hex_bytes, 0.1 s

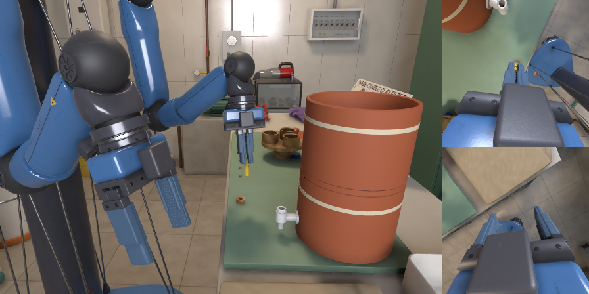R -78 234 329, 30 94 -17, -41 -3 -91, 75. L 60 276 696, 7 96 -27, -99 3 -14, 7. Base. Camera 1223, 0 33 94, 100 1 0

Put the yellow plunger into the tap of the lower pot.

8008008008008008003338877D776189F847768FFF800800800
